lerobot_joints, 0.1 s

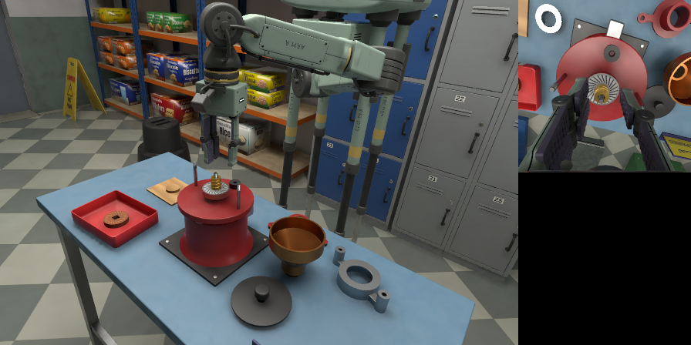R joints -58 105 77 91 75 102 -51, 740 97 224, 0 0 -100, -25 97 0, 36. Torso joints 607. Camera 1177 531 512, -70 -54 -47, -63 78 5
{"j1.pos": -58.2, "j2.pos": 104.6, "j3.pos": 76.8, "j4.pos": 91.2, "j5.pos": 75.0, "j6.pos": 102.3, "j7.pos": -51.0, "grip.pos": 30, "t1.pos": 606.7}

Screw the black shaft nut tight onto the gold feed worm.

{"j1.pos": -63.3, "j2.pos": 105.3, "j3.pos": 77.9, "j4.pos": 98.9, "j5.pos": 72.7, "j6.pos": 99.1, "j7.pos": -46.6, "grip.pos": 30, "t1.pos": 606.5}
